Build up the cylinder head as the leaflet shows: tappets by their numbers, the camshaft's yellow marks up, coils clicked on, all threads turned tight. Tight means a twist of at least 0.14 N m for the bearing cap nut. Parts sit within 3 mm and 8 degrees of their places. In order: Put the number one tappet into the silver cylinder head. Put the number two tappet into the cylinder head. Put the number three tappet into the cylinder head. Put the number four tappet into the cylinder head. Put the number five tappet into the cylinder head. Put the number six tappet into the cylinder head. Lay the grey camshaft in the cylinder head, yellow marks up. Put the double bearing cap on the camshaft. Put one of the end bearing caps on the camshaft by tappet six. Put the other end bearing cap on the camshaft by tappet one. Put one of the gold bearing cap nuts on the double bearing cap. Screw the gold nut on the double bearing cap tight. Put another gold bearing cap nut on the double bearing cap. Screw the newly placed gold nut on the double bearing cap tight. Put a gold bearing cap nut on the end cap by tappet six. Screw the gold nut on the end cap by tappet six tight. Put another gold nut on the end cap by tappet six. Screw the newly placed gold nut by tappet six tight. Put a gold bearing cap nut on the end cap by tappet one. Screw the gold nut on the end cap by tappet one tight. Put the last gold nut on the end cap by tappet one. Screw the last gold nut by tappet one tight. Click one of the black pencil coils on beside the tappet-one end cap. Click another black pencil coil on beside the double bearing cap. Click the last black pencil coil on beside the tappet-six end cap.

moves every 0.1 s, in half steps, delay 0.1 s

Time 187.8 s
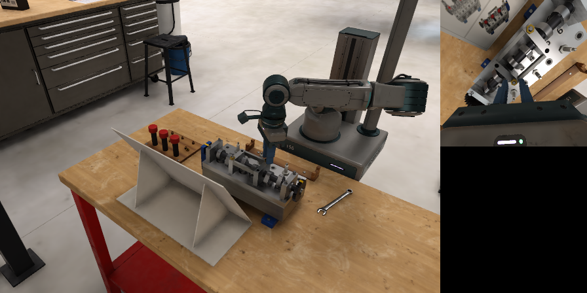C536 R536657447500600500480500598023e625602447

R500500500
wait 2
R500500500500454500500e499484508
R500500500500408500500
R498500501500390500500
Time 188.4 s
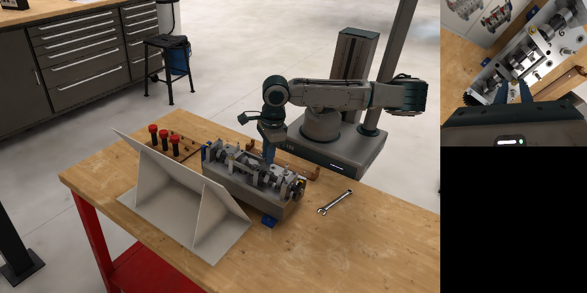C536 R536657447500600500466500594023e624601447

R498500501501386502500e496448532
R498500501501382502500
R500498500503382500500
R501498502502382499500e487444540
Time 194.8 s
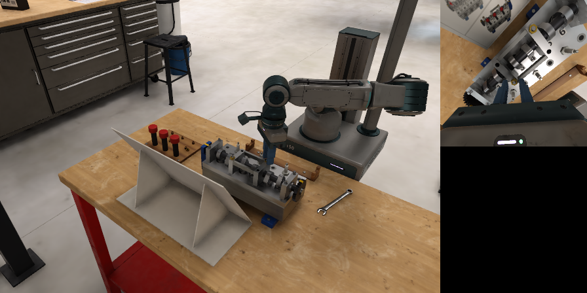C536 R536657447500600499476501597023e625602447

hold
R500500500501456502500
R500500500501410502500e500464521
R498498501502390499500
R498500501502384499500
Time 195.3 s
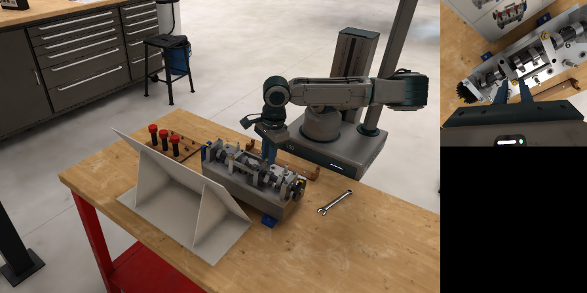C536 R536657447500600500455500589023e625598449

R500500500500382500500e495444536
R501498502500382500500
R500498500501382502500
R498500501501382502500e484446543
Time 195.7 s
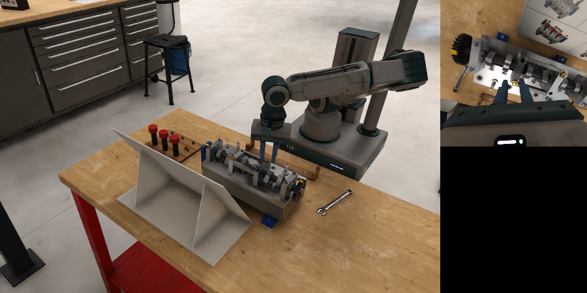C536 R536657447500600500401501512023e623585457

R498500501500384500500
R500500500502384499500
R498500501502382499500e471452549
R500500500500382500500
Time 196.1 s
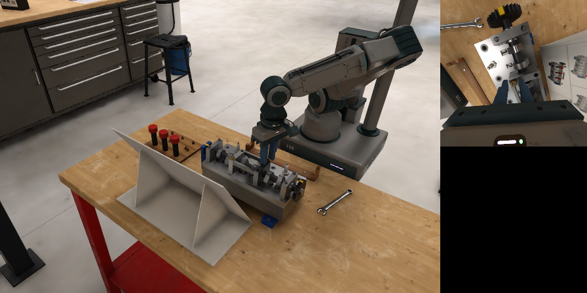C536 R536657447500600500428500430023e618573468

R500500500500382500500
R498500501500382500500e464460547
R498500501500384500500
R500500500500384500500
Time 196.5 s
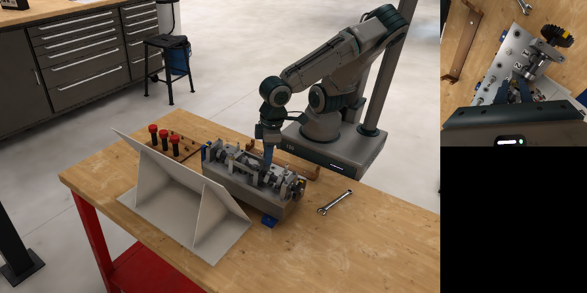C536 R536657447500600499510499400023e611564479

R500500500500382500500e466476540
R500500500500382500500
R502500499503382500500
R500500500501384502500e474488528
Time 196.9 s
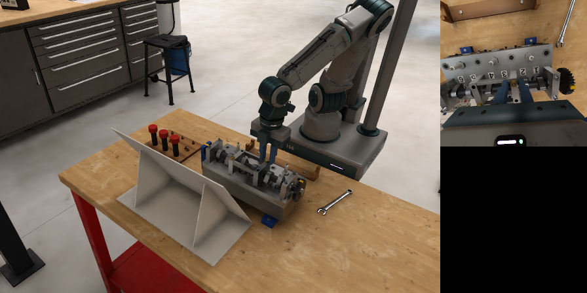C536 R536657447500600499583499445023e603558488

R498500501500384500500
R500500500502382499500
R500500500500382500500e480492517
R500500500500390500477
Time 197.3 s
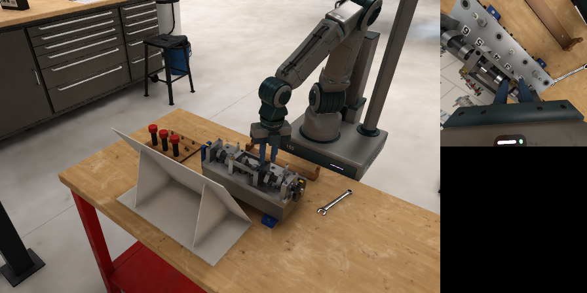C536 R536657447500600500596500530023e597555494

R500500500500432500500
R498500501500476500500
hold
hold
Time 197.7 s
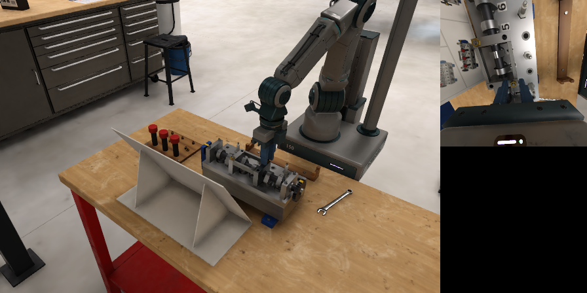C536 R536657447500600500567500574023e595554496

hold
hold
hold
R503500500500532500500
R503500500500564500500
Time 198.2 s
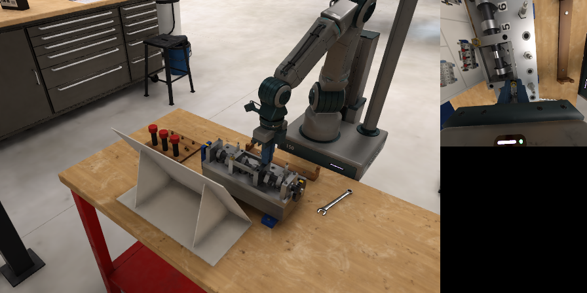C536 R536657447500600500568500574012e595554496

R503498500500590500500e517506486
R503498500500610500500
R501498502500618500500
R501498502500618500500e526512472
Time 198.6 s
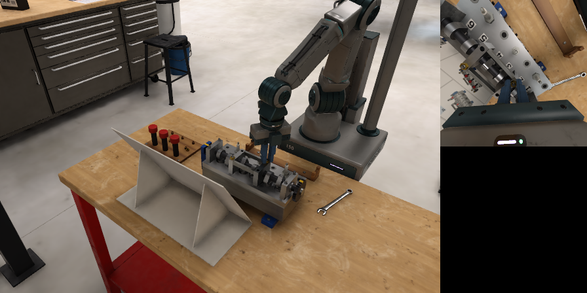C536 R536657447500600500598500519012e598555493

R500498500500618500500
R500498500500618500500e532516467
R500498500498618501500
R500498500498618501500e538524459
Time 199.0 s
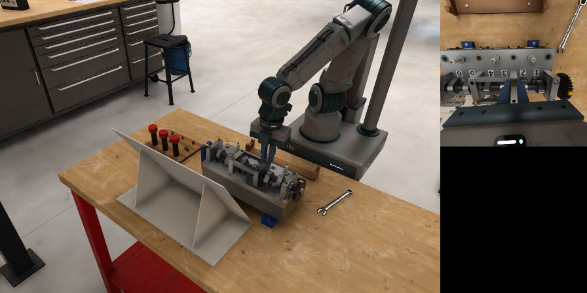C536 R536657447500600500577500436012e604558487

R500496500498618501500
R500496500500618500500
R500496500500618500500e539540450
R501496502498618501500
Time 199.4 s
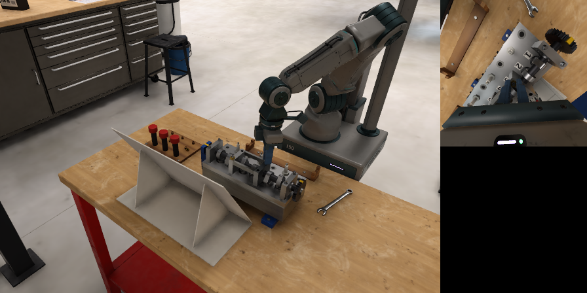C536 R536658447501600500498500400012e611564477

R501496502498618501500
R501496502500618500500e533552447
R501494502500616500500
R503494500500616500500
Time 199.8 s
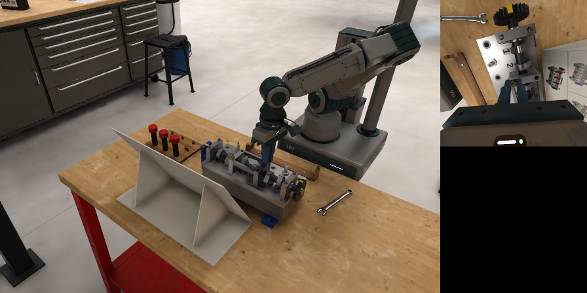C536 R536658447500600499421500439012e619575466

R503494500500618500500e522558452
R503494500500618500500
R503494500500618500500
R503494500500618500500e511558464
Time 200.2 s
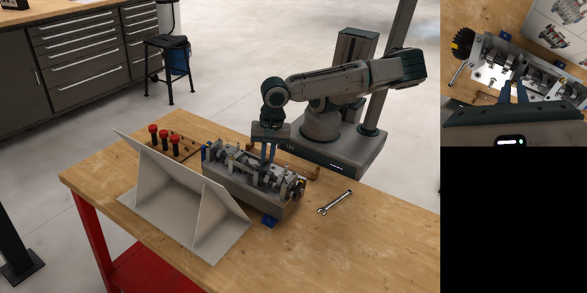C536 R536658447500600500403500523012e623587456

R503494500498616501500
R503494500498610501500
R503494500499584498500e500538479
R504494499499550498511
